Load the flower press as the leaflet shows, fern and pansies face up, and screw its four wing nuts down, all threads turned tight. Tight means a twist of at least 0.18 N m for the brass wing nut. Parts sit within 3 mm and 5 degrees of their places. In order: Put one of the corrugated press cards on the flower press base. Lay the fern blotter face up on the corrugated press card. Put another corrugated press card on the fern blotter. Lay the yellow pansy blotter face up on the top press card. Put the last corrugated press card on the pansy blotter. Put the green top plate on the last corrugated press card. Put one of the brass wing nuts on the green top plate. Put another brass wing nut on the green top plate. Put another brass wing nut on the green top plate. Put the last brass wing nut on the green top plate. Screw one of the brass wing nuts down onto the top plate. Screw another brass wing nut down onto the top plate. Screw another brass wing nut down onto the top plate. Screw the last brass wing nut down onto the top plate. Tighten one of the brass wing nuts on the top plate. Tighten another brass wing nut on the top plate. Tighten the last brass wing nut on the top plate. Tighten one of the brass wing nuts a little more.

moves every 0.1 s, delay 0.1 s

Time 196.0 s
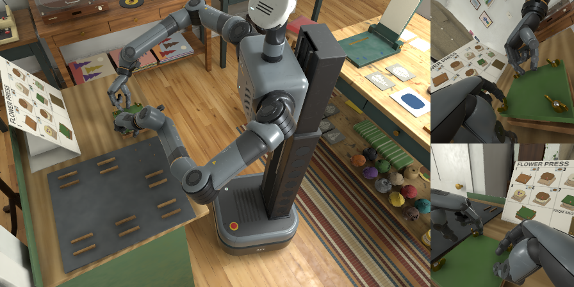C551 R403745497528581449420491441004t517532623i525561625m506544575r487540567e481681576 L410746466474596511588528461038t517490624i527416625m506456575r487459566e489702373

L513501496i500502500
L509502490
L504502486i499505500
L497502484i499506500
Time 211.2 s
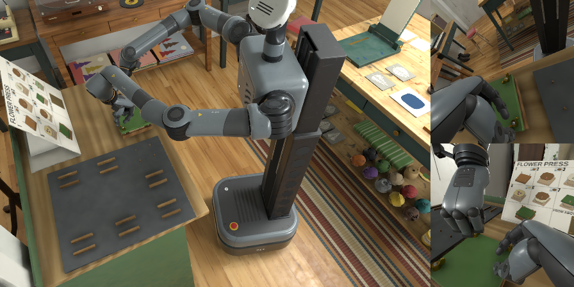C551 R403746498528581449420491441003t517532623i525561625m506544575r487540567e481681576 L407740473481597482445474420011t516484623i523457615m506456575r487460567e471682415

Rt488487501 L487502502500444500500e502497471
L488503500500443500500
L487502497500443500500
L488502495500443500500
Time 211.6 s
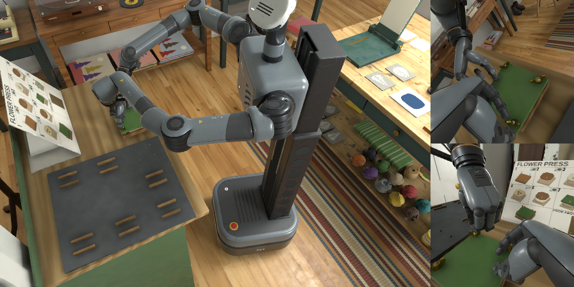C551 R403746498528581449420491441003t517532623i525561625m506544575r487540567e481681576 L403740473500596473521474406011t516484623i523457615m506456575r487460567e472681404

L489502494500443500500
L491503493500444501500
L493503492500443501500e499494502
L495502491500443500500e500495505
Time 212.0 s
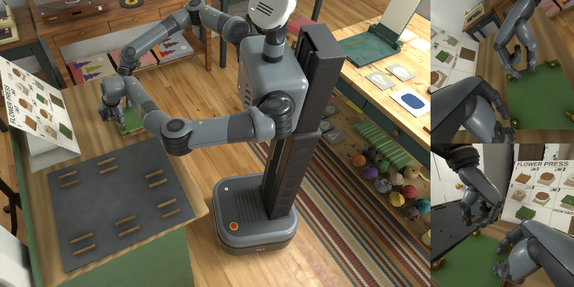C551 R403746498528581449420491441003t517532623i525561625m506544575r487540567e481681576 L401740470519597482584475453011t516484623i523457615m506456575r487460567e472679400

L497502491500444500500e498498511
R502518502 L499503491500446500500e498500513
L499501493500451500500
L500502495499462499500
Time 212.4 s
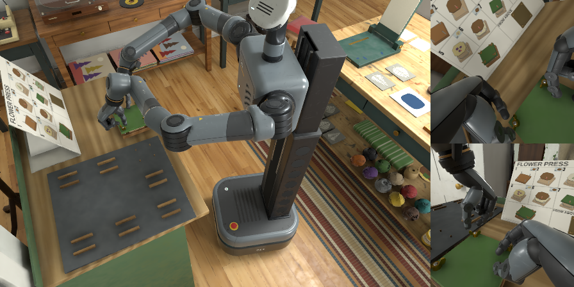C551 R403746498528581449420491441003t517533623i525561625m506544575r487540567e481681576 L401740467525597503592475529011t516484623i523457615m506456575r487460567e471678404

L500504497499475499500
L499504499500487499500
hold
L497502501
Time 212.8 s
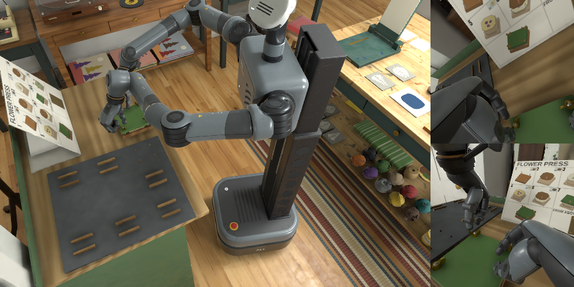C551 R403746498528581449420491441003t517533623i525561625m506544575r487540567e481681576 L402740465522597513573475564011t516484623i523457615m506456575r487460567e471679408

hold
hold
Rt488486502
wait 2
L496502501
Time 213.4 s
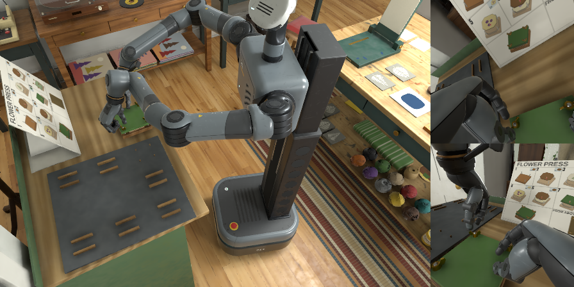C551 R403745498528581449420491441003t517533624i525561625m506544575r487540567e481681576 L402740465522597513573475564011t516484623i523457615m506456575r487460567e471679408

hold
hold
Rt488485500 L497503501
L497504501499502501500
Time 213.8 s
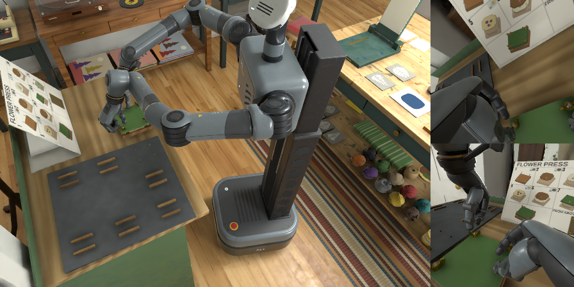C551 R403745498528581449420491441003t517533624i525561625m506544575r487540567e481681576 L401740465522597513573475564011t516484623i523457615m506456575r487460567e471679409

L498506502498505502500
Rt488485500 L498507503498506502500
L497508502499504501500
L497508501
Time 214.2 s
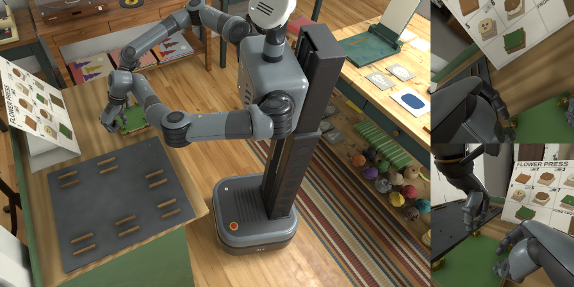C551 R403746498528581449420491441003t517532624i525561625m506544575r487540567e481681576 L402742466520597509577478560011t516484623i523457615m506456575r487460567e471680408

L497508501500501499500
L497508501500502499500
L497508501500502500500
L497508501500503500500
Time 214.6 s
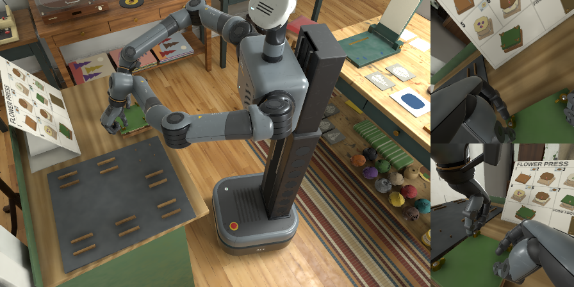C551 R403746498528581449420491441003t517532623i525561625m506544575r487540567e481681576 L402744466521597509579478558011t516484623i523457615m506456575r487460567e471681408

L496507501500507500500
L495505503500518499500
L494503505500528499500e500496491
L494503506500532500500e500495490
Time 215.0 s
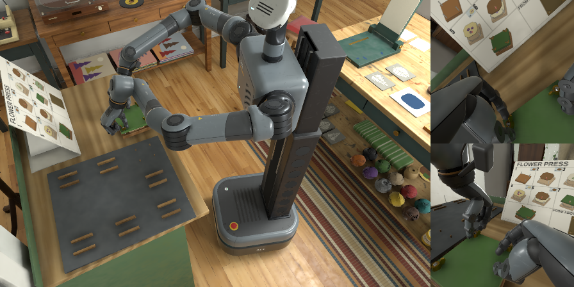C551 R403746498528581449420491441003t517532623i525561625m506544575r487540567e481681576 L401746467522597506586478547011t516484623i523457615m506456575r487460567e471682407

L495502507500533500500e502497488
L496502507501533500500t499500500i500501499e500499490
L497503508501532499500t499501501
L498503508500532499500t499500501i500502498
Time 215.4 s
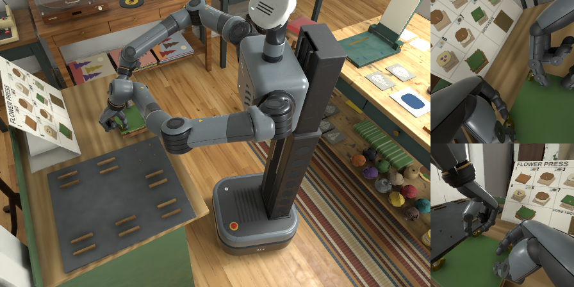C551 R403746498528581449420491441003t517532623i525561625m506544575r487540567e481681576 L400746469521597493598478496014t517486624i523457616m506456575r487460567e472680402

L499503509500533500500t498498501i500503498
Rt489487500 L501503510501534500500i500505498
L502503510501531499500t493497501i500506497
L497502501500493500500
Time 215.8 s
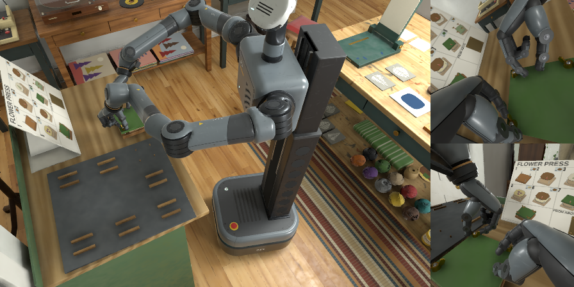C551 R402746498529582450420492441005t517531623i525561625m506544575r487540567e481681576 L399745470516597484585479452017t528489625i523456616m506456575r487460567e472681400

R503518502 L498503499t488494498i500503498
Rt488489501 Lt490493496i500503497
Rt488488502 Lt492493495i500504497
Rt488488502 L498503502500501499500t493491495i500505496
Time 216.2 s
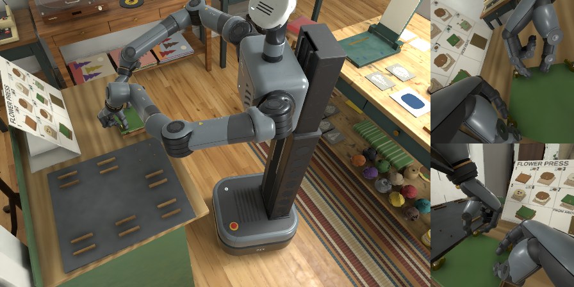C551 R403746498528581449420492441004t517532622i525561625m506544575r487540567e481681576 L399746470517598486591479463017t525489624i523456616m506456575r487460567e472681400

L498502501500496499500t493489497i500506496
R502518501 L499502498500477499500t493486499i499507497
L499502496500461499500e500498506
L499499495500461499500t493498502i500501500e499496508
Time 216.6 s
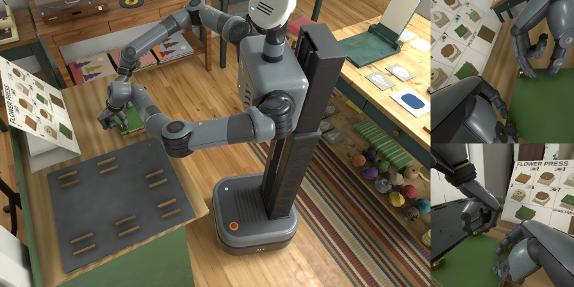C551 R403746498528581449420491441003t517532623i525561625m506544575r487540567e481681576 L400746469520598491596479484013t522485622i523457616m506456575r487460567e472682400

Rt488488501 L499495495500469499500t496501503i500501499e498496508
L498488496500480499500t497501503
L497485498499488499500t499502502
L497491499499494500500t499500500
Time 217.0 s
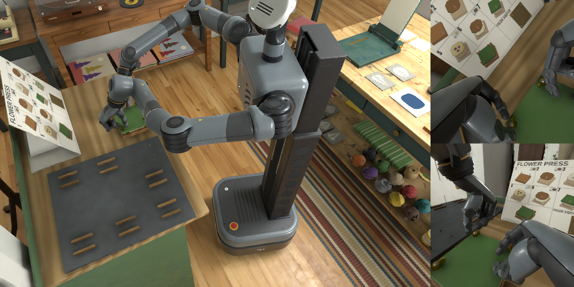C551 R403746498528581449420491441003t517533623i525561625m506544575r487540567e481681576 L401742467522597500595478522012t517485625i523458615m506456575r487460567e472680403

Rt488489502 Lt500500499
hold
L497503500500500499500t500500499
Li500499500
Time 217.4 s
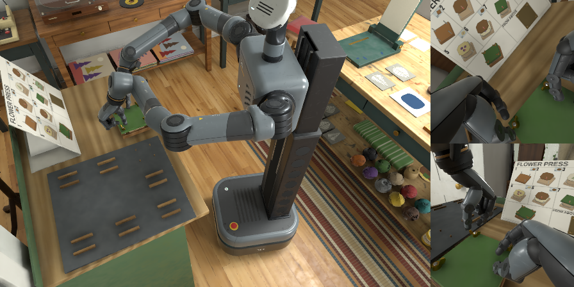C551 R403746498528581449420491441002t517533624i525561625m506544575r487540567e481681576 L401740467522598500594479525012t516485624i523458615m506456575r487460567e471678403

Rt487488500
L500501501500496500500
Rt487487500 L508497503500488500500
L520496507500476499500
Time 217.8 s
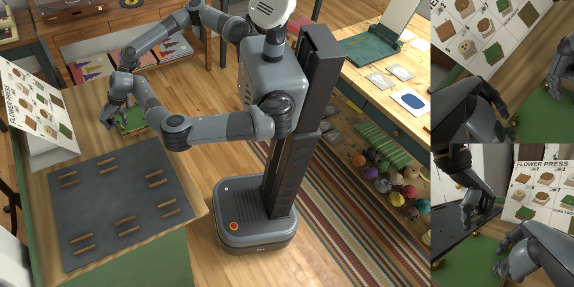C551 R403746498528581449420491441003t517533624i525561625m506544575r487540567e481681576 L402739468522598501593479530012t516485624i523457615m506456575r487460567e471678403

L534498511500462499500
L542501514499454499500e500504512
L543502515499454499500e499500515
L536503513499461499500e499494514
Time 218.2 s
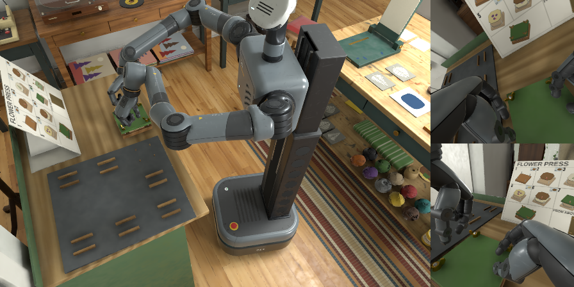C551 R403746498528582450420492441003t517532624i525561625m506544575r487540567e481681576 L417738472518597514563478575012t516485624i523457615m506456575r487460567e471679406

L522507509499475499500e499496512
L509509504499487499500e499497509
L502508502500495498500e500497503
hold
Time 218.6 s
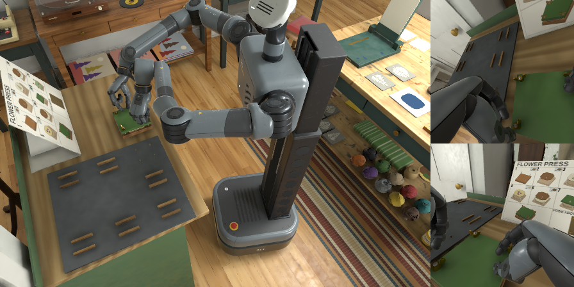C551 R403746498528581449420491441003t517532624i525561625m506544575r487540567e481681576 L427740476512598518536478591012t516485624i523457615m506456575r487460567e471678410

L497501500500500499500
R502518501
L496503501500501499500
L495505502502505499500
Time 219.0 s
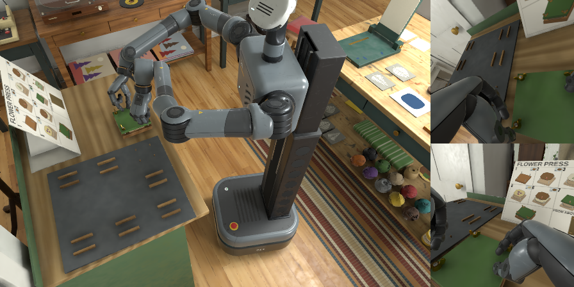C551 R403746498528582450420492441003t517532624i525561625m506544575r487540567e481681576 L427740476513597519535478591012t516485624i523457615m506456575r487460567e471677410

L494506503504509498500
L494506502503509498500
Rt488487500 L495507502502506498500
L496508501
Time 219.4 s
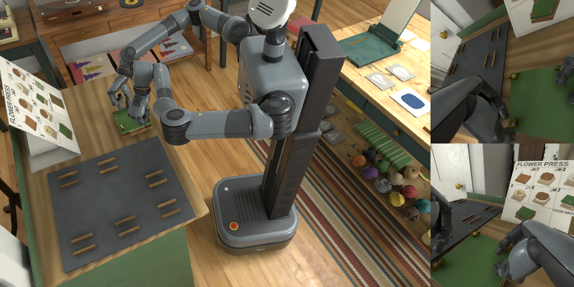C551 R403745498528582450420491441003t517532624i525561625m506544575r487540567e481681576 L426742477517596521544474586012t516485624i523457615m506456575r487460567e471678409

L497508501500501500500
L497508501500501500500
L497508501500502500500
L497508501500503500500
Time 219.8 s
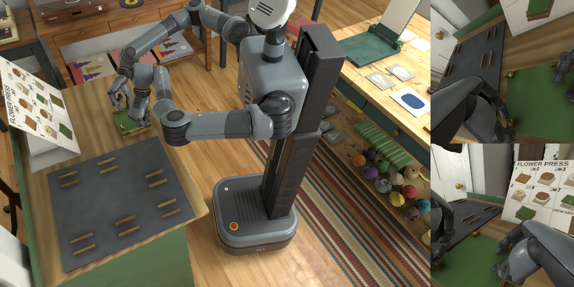C551 R403746498528582449420491441004t517532623i525561625m506544575r487540567e481681576 L426744477518596521546473585012t516485624i523457615m506456575r487460567e471679409

L497507501500505499500
Rt488488501 L495505502500515499500
L492503503500526500500
L492502504500532500500e500493492
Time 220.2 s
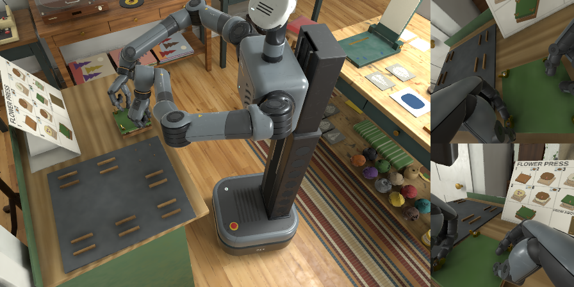C551 R403746498528581449420491441004t517532623i525561625m506544575r487540567e481681576 L425746477521596517560473576012t516485624i523457615m506456575r487460567e471680408

L492502504500533500500e500493492
L493502506501533500500e501496490
L494502506501533499500i500501500e501497490
Rt488489502 L495502506500533499500t500501500i500502501e500497493
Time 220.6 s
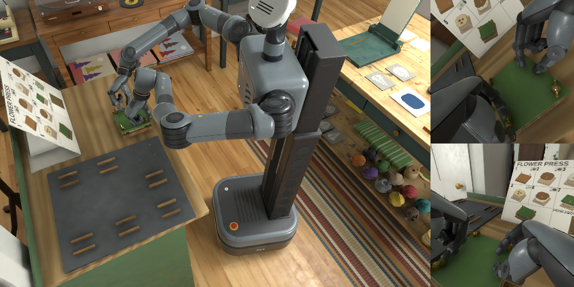C551 R403746498528581449420491441004t517532623i525561625m506544575r487540567e481681576 L423746479527596505588473539013t517486624i523457615m506456575r487460567e471677405

L495502507500533500500t499502500i500503501e501498492
R502518501 L496502507501532500500t499504500e501497492
L498502507501532499500i500502499
L498502506500533499500t499500500i500502497
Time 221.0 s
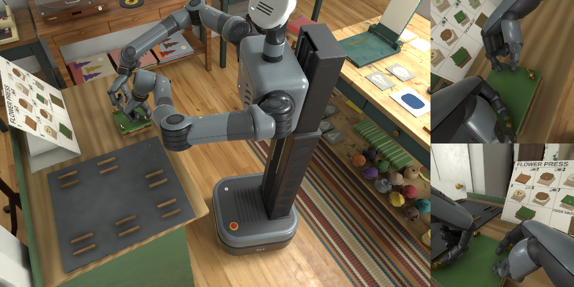C551 R403745498528582449420491441003t517533624i525561625m506544575r487540567e481681576 L422746481526596494596474499014t516488624i523458617m506456575r487460567e472676402

Rt488488500 L499503507500533500500t500497500i500499499
L500502507500533500500t500494499i500497499
L500502506501533500500t501493500i500497499
L500502506501533499500t501494500
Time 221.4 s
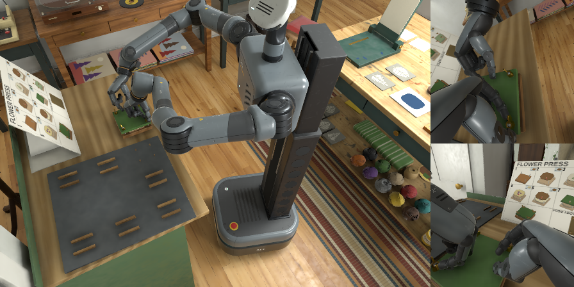C551 R403745498528582449420491441003t517533624i525561625m506544575r487540567e481681576 L423746483519596480581473448014t516486624i523456616m506456575r487460567e472676400

L501502505500532499500i500501499e499498501
Rt488487500 L501502505500532500500t500497501i500504500
L501502504500533500500t499498501i499507499
L502502503500533499500
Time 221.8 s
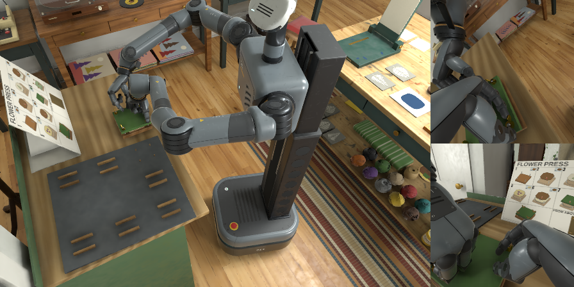C551 R403746498528582450420491441003t517533623i525561625m506544575r487540567e481681576 L425746485507596474548474417013t518485624i523456615m506456575r487460567e472676399

L502502503500531499500
L500502502500520499500
hold
L497502500500501500500
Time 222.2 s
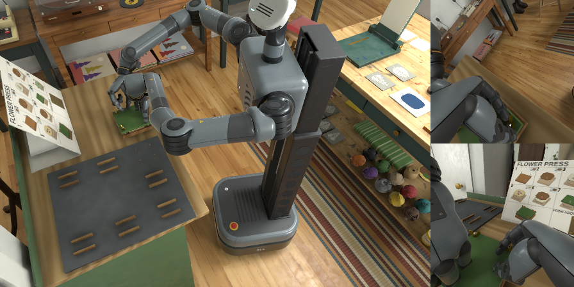C551 R403746498528582449420491441003t517532623i525561625m506544575r487540567e481681576 L426746486498596473516473405011t517486625i523460615m506456575r487460567e472678400

Rt488488501
hold
L497502500500502499500
L500502500500513499500e500500502
